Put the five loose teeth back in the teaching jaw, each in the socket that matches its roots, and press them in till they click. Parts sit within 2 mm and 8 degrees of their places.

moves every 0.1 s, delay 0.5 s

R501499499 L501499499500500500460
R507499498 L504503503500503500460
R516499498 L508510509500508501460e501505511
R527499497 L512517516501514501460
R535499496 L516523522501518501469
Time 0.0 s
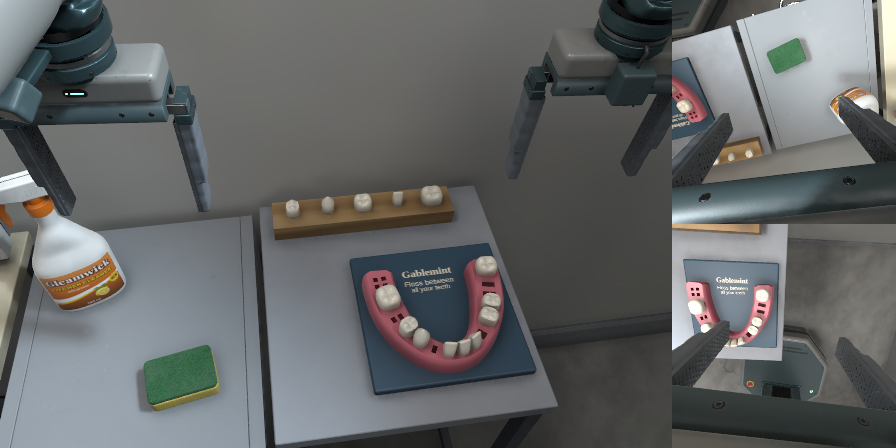C551 R568625369500600499600500502128e651571353 L448615348500600500400500497128e429569267

R540499496 L518526525501520501500
R542499495 L519527526502521501500
R543499495 L518527526502522501500e506505524
R543499495 L518527526502522501500
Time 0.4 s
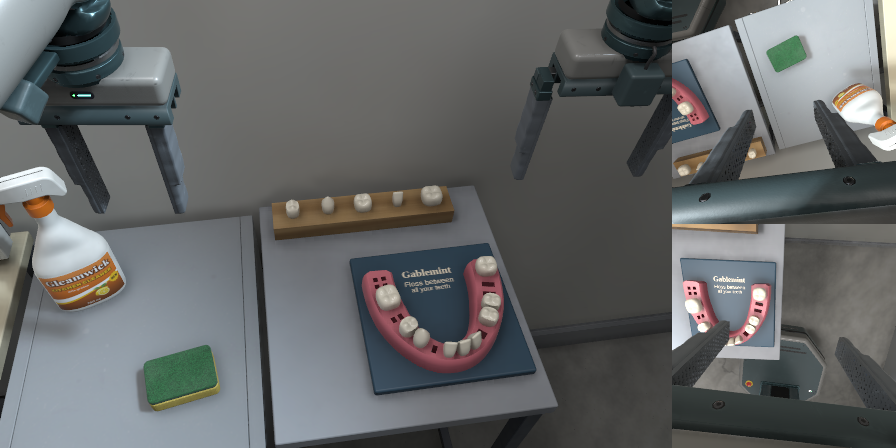C551 R572625369500600500600500502128e655571353 L449618351499600500400499505048e430570270

R543499495 L518528525502522501500
R542499495 L519528526502522501500
R542499495 L519528526502521501500
R541499496 L519527526502521501500
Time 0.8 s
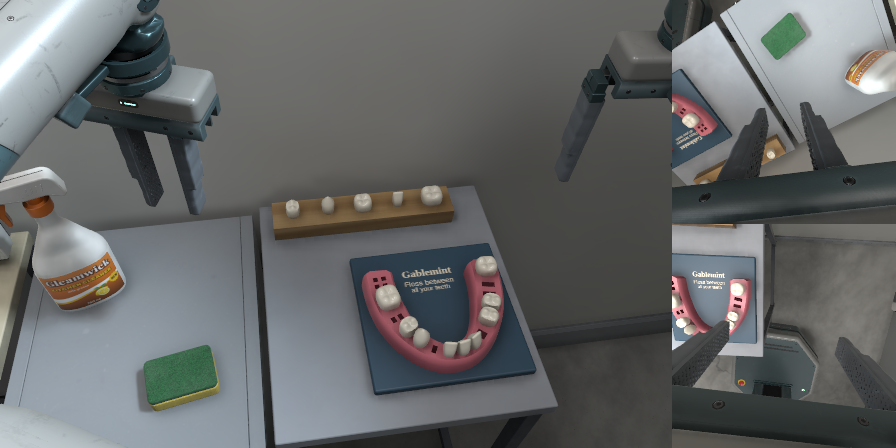C551 R586625368500600500600500502128e669573352 L455628360498600501405498530040e432570278

R536500496e531502489 L518527526502521501500
R528500497 L518527526502522501500
R518499497 L518528526501522502500
L518528526501522502500e516503530
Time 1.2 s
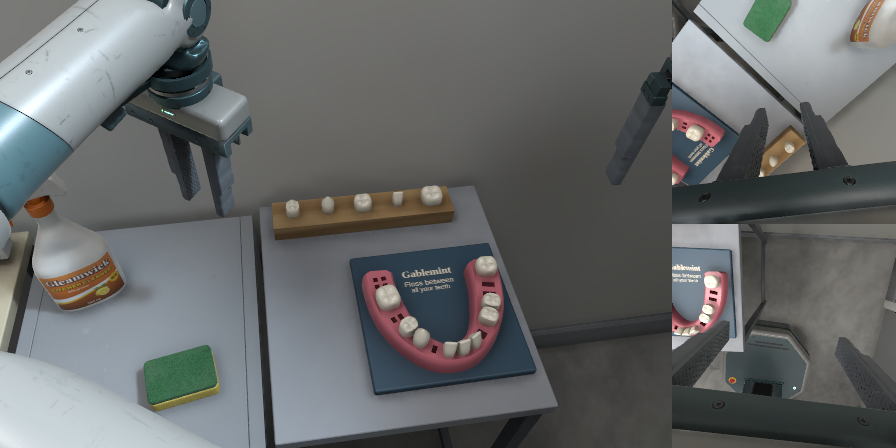C551 R601625366500600500600500502128e683574349 L462638370498600503416496555040e435571287

L519528526502521501500
L519527526502521501500
L518527526502521501500
L519527526502522501500
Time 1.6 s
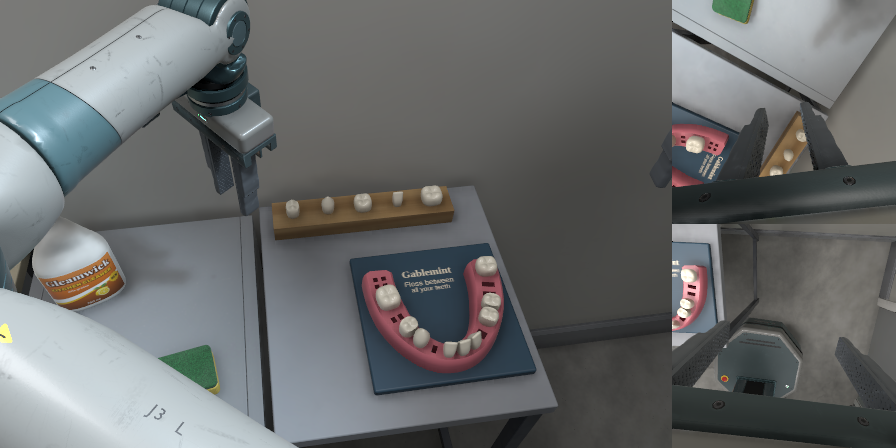C551 R611625365500600500600500502128e692575345 L468648379498600505434495575040e439573296

L519527526502522501500
L518527526502521501500
L516523523502518501500
L513519518501514501500e515509519
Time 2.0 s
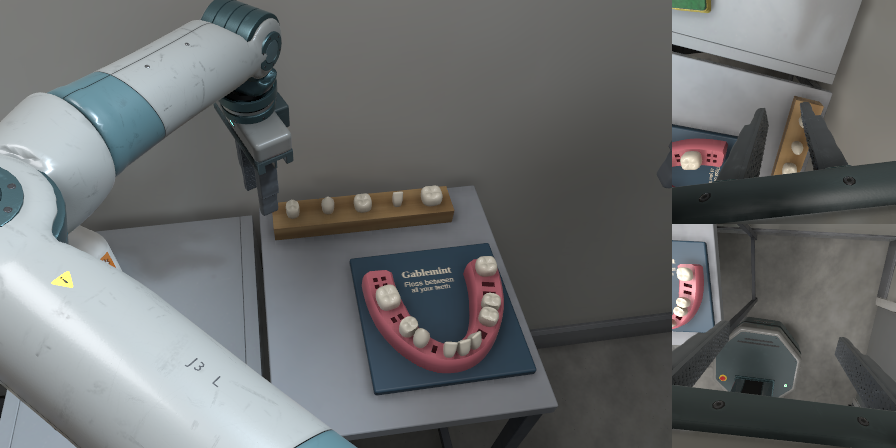C551 R612625365500600499600500502128e693574345 L474658389498600507456493589040e444575306

L509511510501509501500e511505514
Le507502508
L502500500
hold
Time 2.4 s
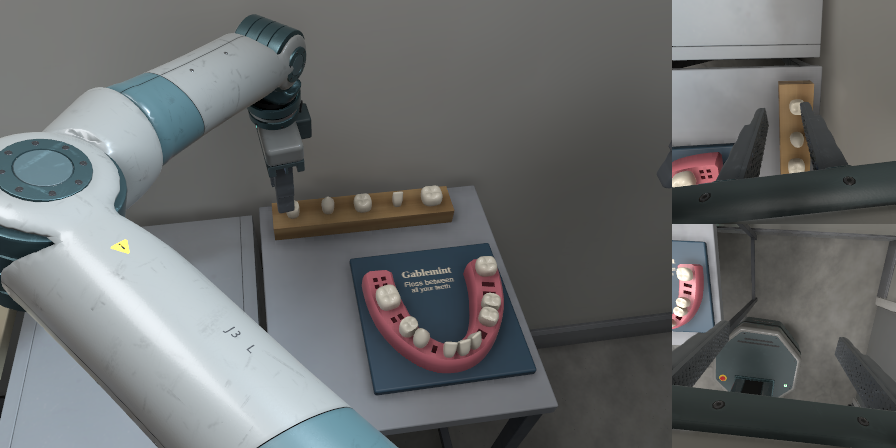C551 R612625365500600499600500502128e693574345 L480668398499600509480491598040e450580315

hold
hold
hold
hold
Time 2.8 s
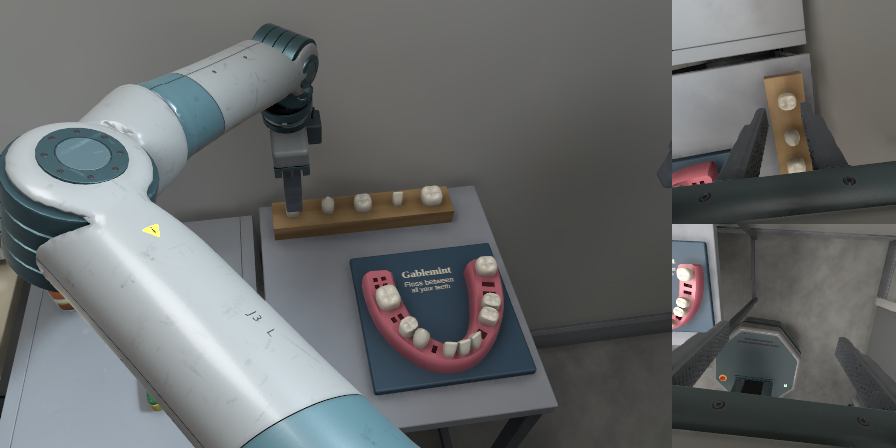C551 R612625365500600499600500502128e693575345 L482672401499600509488490599040e452581318

R502499498 L501498498
L501497498
hold
L501498499
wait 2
L500506503500501500500
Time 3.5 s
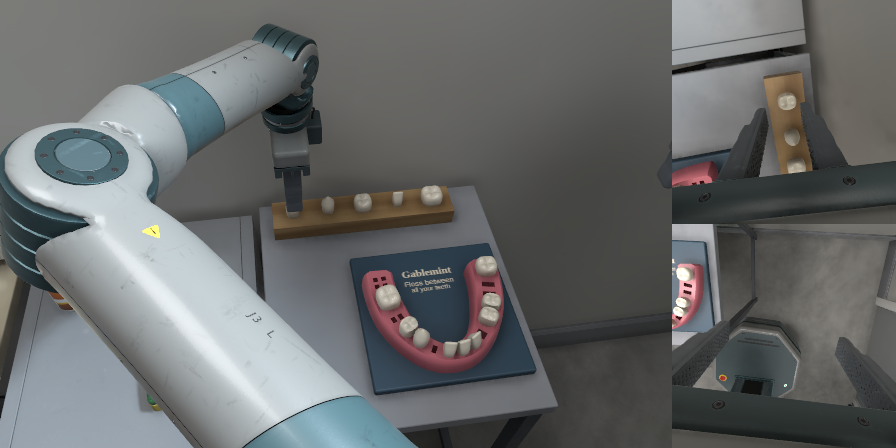C551 R612625365500600499600500502128e693575345 L482671401499600510488490599040e452581318

L499515506499501499500
L499524506
L500528504
L500526501
L500520500e505510507
L501510499
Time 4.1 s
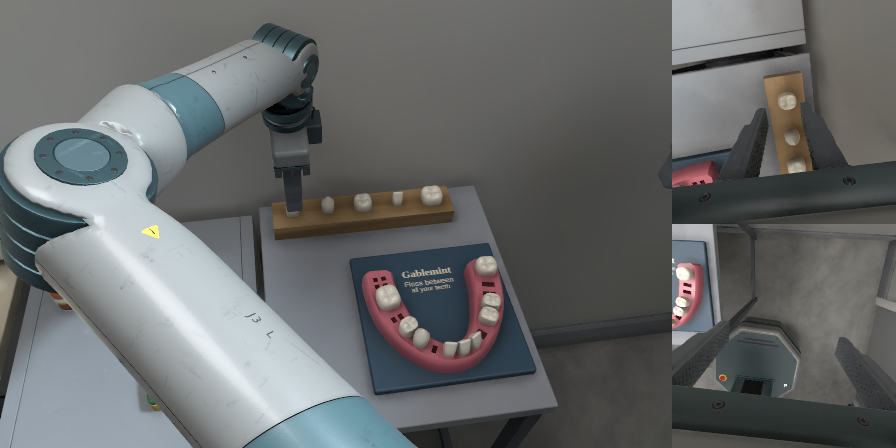C551 R612625365500600499600500502128e693574345 L482672401499600509488490599040e453583319

L501504499
hold
L501499499500500500483
hold
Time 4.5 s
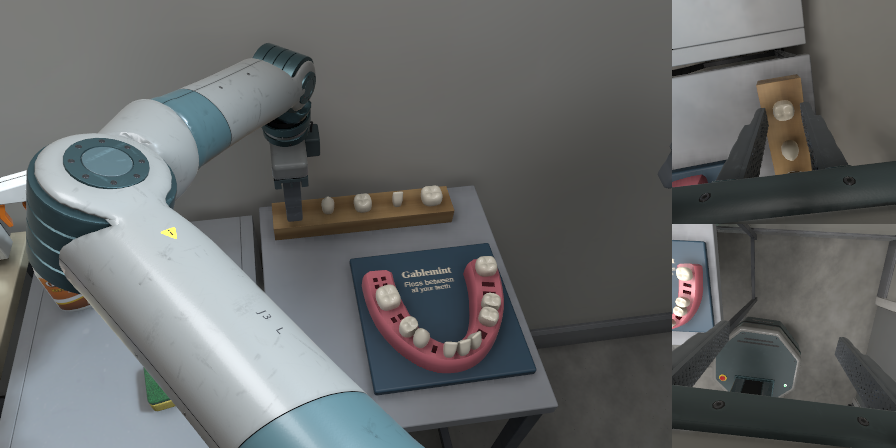C551 R612625365500600499600500502128e693574345 L482682403500600508488492599040e454588321

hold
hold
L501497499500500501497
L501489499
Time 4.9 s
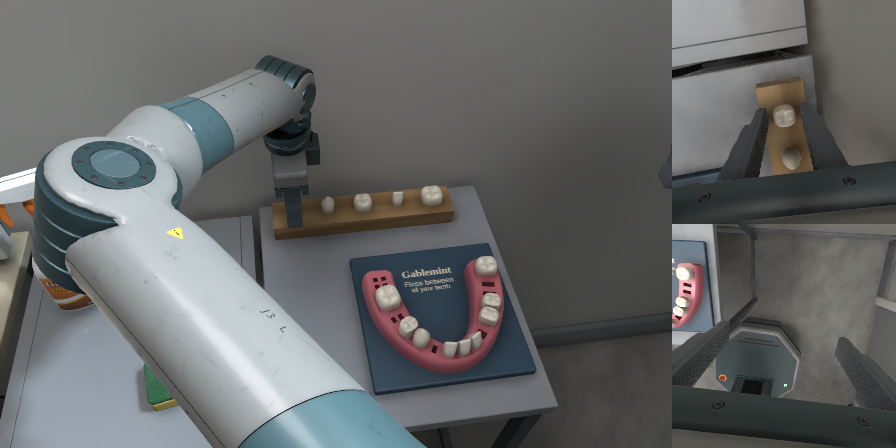C551 R612625365500600499600500502128e693574345 L482684403500600509488491599039e454588321

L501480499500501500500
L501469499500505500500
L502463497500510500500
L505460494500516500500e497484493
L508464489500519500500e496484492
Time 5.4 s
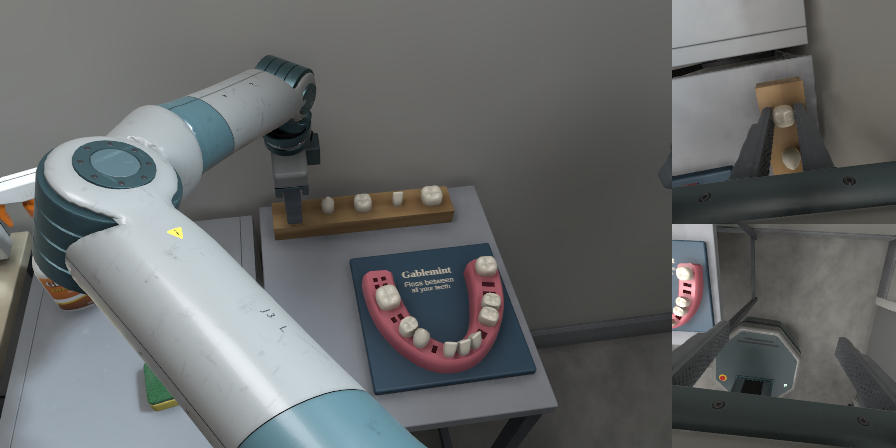C551 R612625365500600499600500502128e693574345 L482684403499600508488492599025e455587322

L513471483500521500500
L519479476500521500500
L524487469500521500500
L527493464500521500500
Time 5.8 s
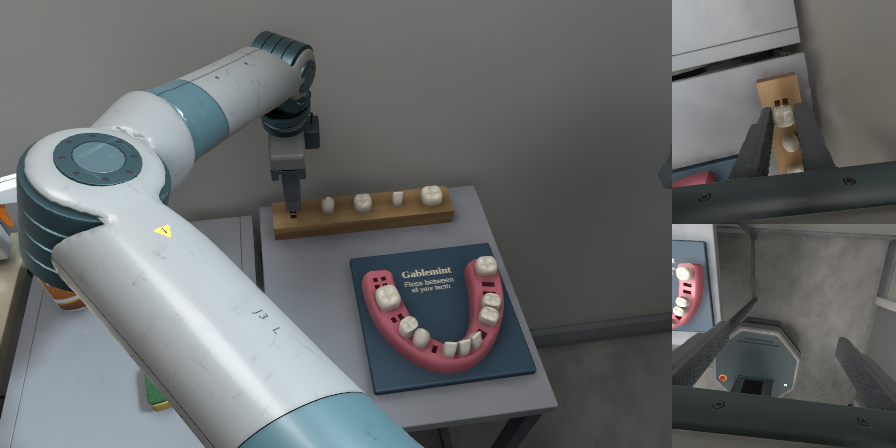C551 R612625365500600499600500502128e693574345 L483672402500600509499491600026e453583319

L529497461500522500500e491497488
L531498460499522500500
L531499459499522500500
L531499459499521500500
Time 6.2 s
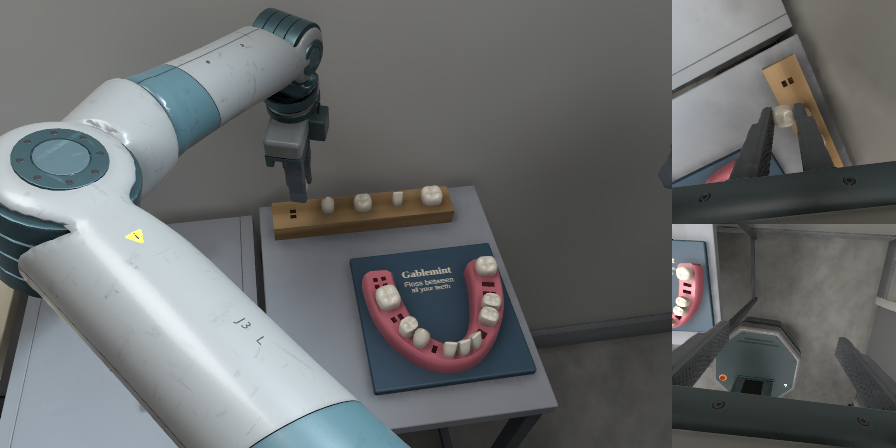C551 R612625365500600499600500502128e693574345 L488664395502600509524491597025e449579314

L531499460500521499500
R501499499 L531498460500521499500e497499495
L530499459500521499500e498498496
L530499459499521500500e500497499
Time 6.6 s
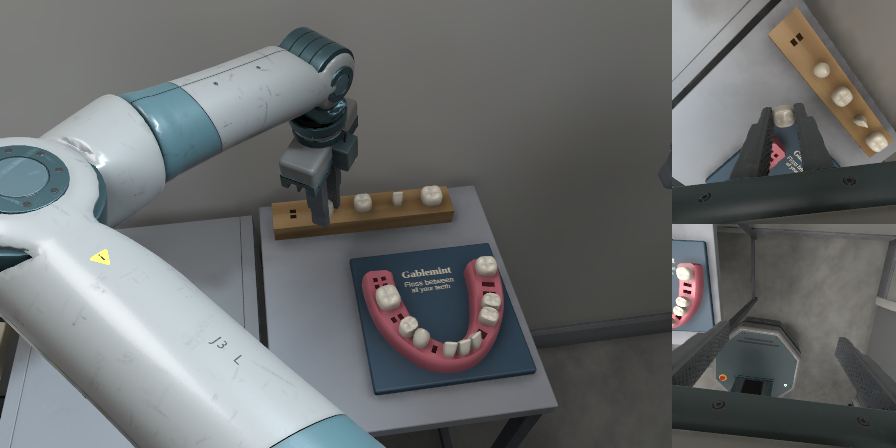C551 R612625365500600499600500502128e693574345 L498664382504600508549491587025e446578309

L530500460499521500500e501498501
L528501462499520500500e502500503
L523503469499517500500e502501504
L517505477500513500500e503502505
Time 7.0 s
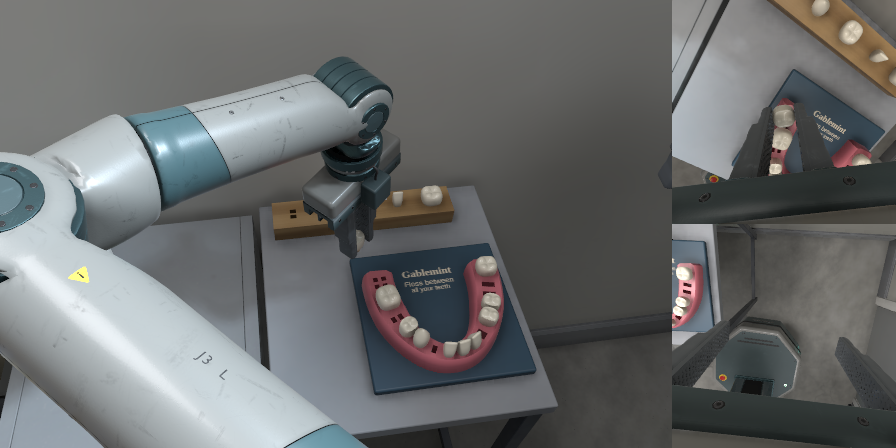C551 R612625365500600499600500502128e693574345 L509663368506600507569491571025e444577306

L510504487
hold
L502500498499501499500
hold
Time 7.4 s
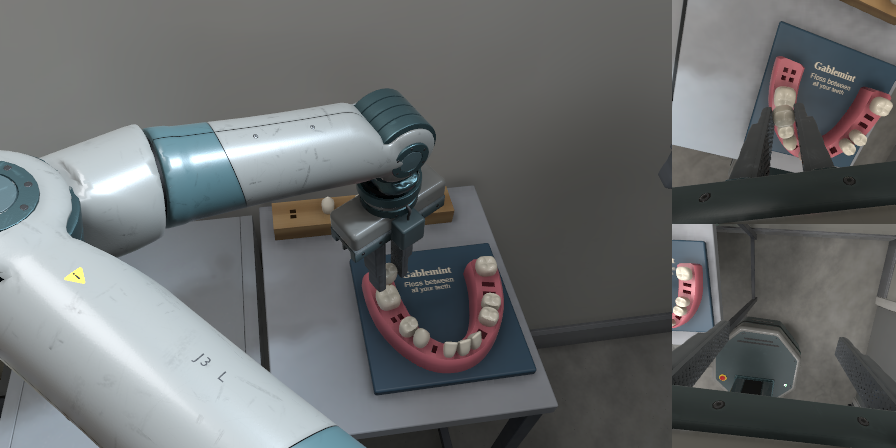C551 R612625365500600499600500502128e693574345 L518664355507600505585491553025e444577306

hold
hold
L501508499
L501517499
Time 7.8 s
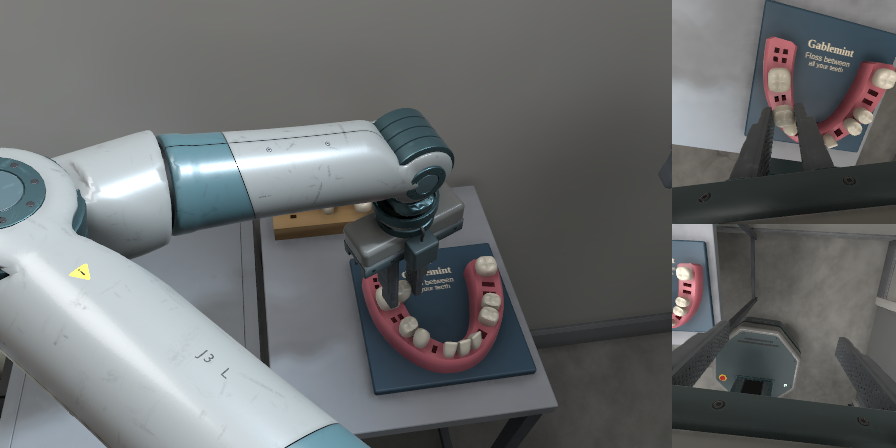C551 R612625365500600499600500502128e693574345 L521665352508600504588491547025e444577307

L501525499
L501526500
L501524499
L501520499
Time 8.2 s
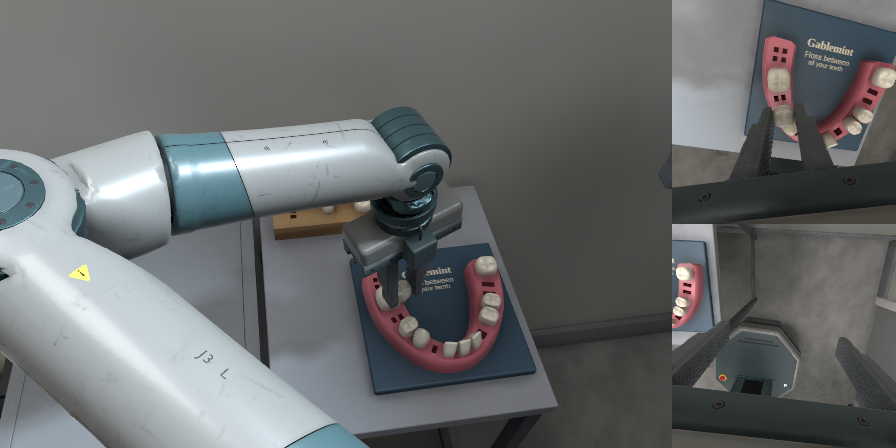C551 R612625365500600499600500502128e693574345 L521666352508600504588491547025e444578307

L500517499e504506506
L500514499
L500508499
L501503499
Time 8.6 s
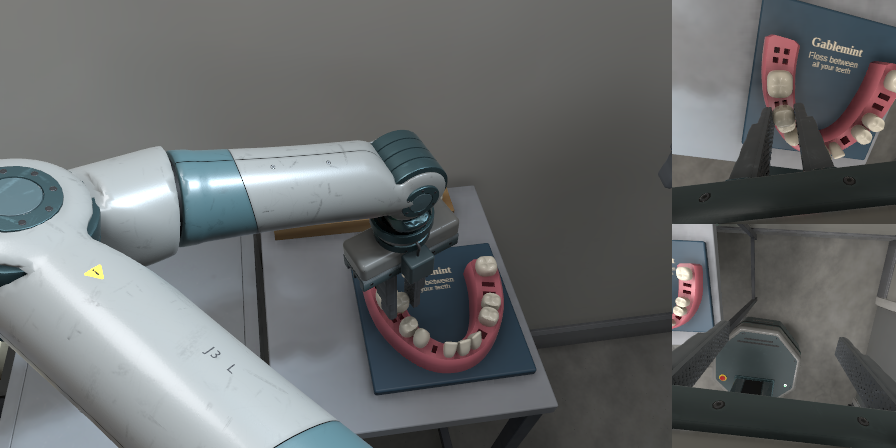C551 R612625365500600499600500502128e693574345 L521675352508600503588491547025e445582309

hold
hold
L500502499500500501490
L500505499500500501490
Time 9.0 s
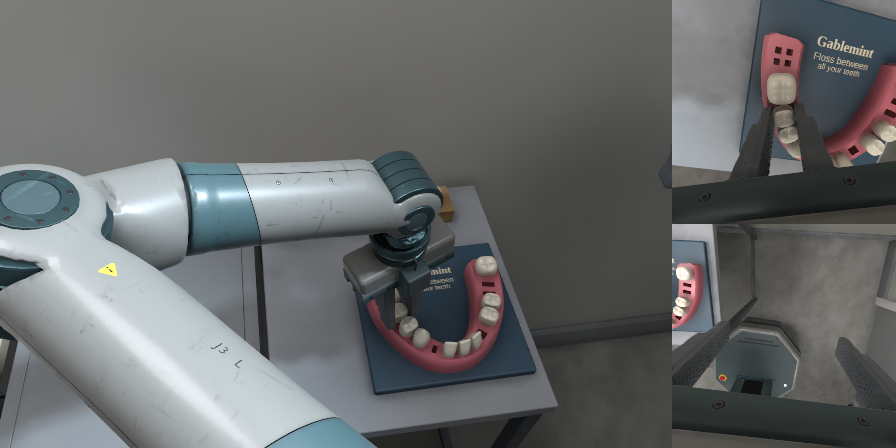C551 R612625365500600499600500502128e693574345 L521681352508600504588491547025e445584310

L500510499500500500490
L500515499
L500516498
L500515498
L500509498
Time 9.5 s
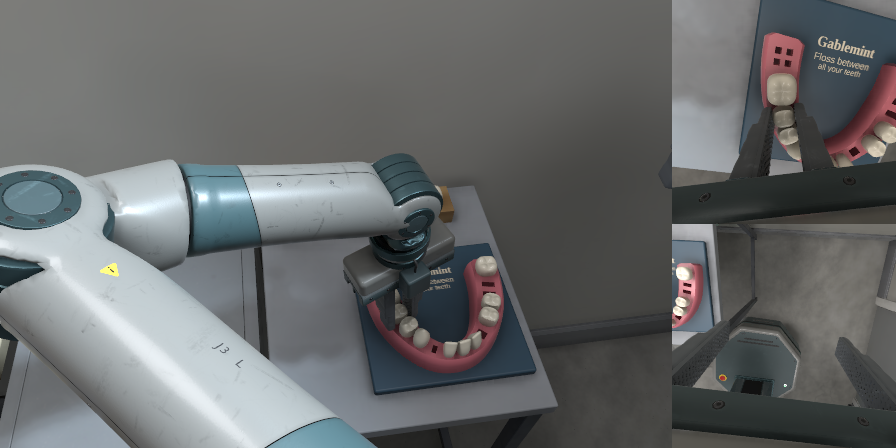C551 R612625365500600499600500502128e693574345 L521681352508600504588491547024e446584311

L500503498
L500499498
L500496498500500500500
hold
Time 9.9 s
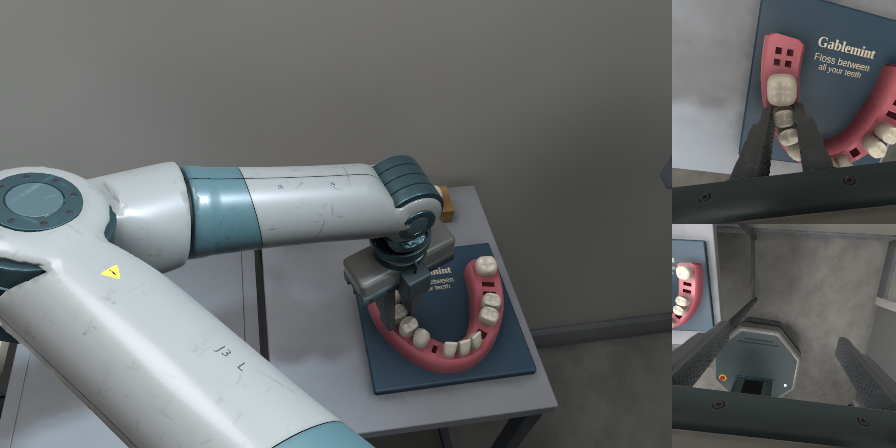C551 R613625365500600500600500502128e693575345 L521681352508600504588491547024e446585311

hold
hold
hold
hold
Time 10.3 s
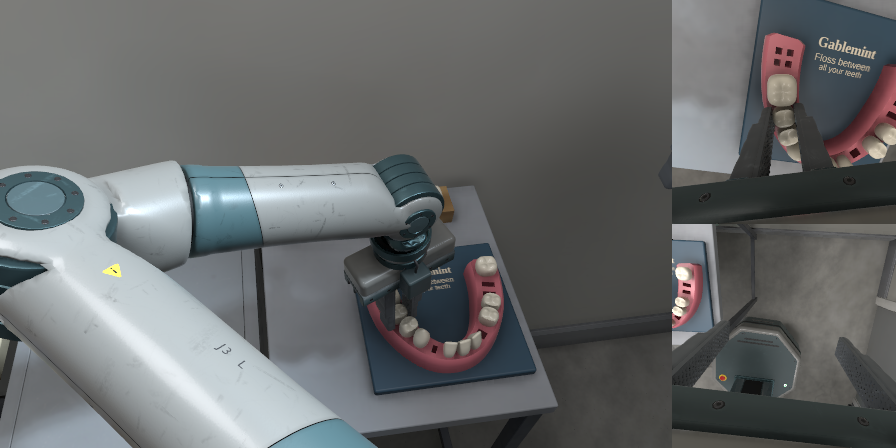C551 R612625365500600499600500502128e693575345 L521681352508600504588491547024e446585311

L501495499500500500511
hold
hold
L500499499
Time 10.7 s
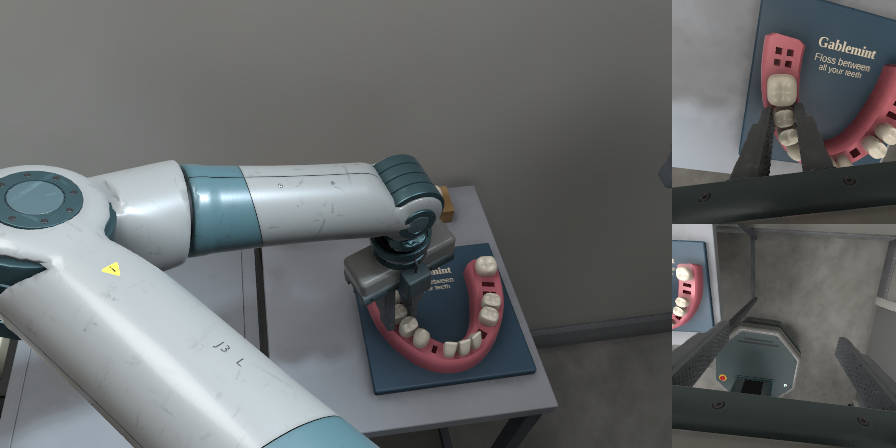C551 R612625365500600499600500502128e693574345 L521681352508600504588491547024e445585311

L500494499
L500483499
L500472501500496500500
L499467504500490500500
L495472511500483500503e501485497
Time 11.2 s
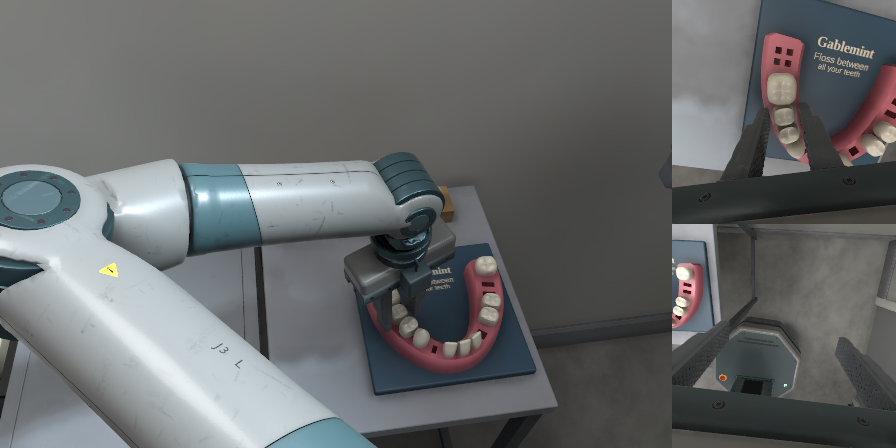C551 R612625365500600499600500502128e693574345 L521680351508600504588491547035e445584310

L491481521500479500500
L487491530500477500500
L484498535500477500500
L482502538500477500500
